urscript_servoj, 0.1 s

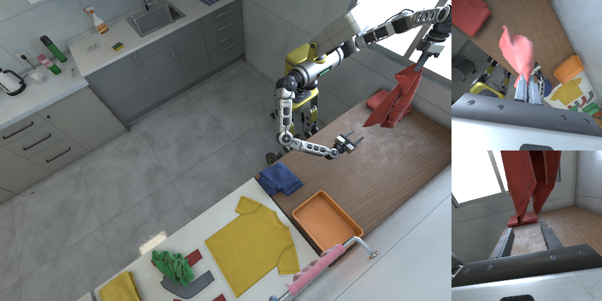R joints 45 35 -72 80 -20 48 -111, 443 8 168, 0 100 0, 100 0 0, 54. L joints 136 20 -96 55 124 -112 -102, 460 130 597, 10 -14 -98, 56 -81 18, 3. Torso joints 460. Base. Camera 706 -923 1345, -49 18 -86, 55 82 -14
servoj([0.7806, 0.6144, -1.2588, 1.3967, -0.3418, 0.8406, -1.9452]) # right
rq_move(130) # right
servoj([2.3746, 0.3510, -1.6688, 0.9525, 2.1718, -1.9628, -1.7829]) # left
rq_move(249) # left
set_torso([0.460])
set_base([0.000, 0.000, 0.0000])

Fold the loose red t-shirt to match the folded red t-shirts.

servoj([0.7282, 0.5954, -1.2433, 1.4200, -0.3324, 0.8203, -1.9829]) # right
servoj([2.3752, 0.3505, -1.6689, 0.9522, 2.1717, -1.9632, -1.7819]) # left
set_base([0.000, 0.000, 0.0001])
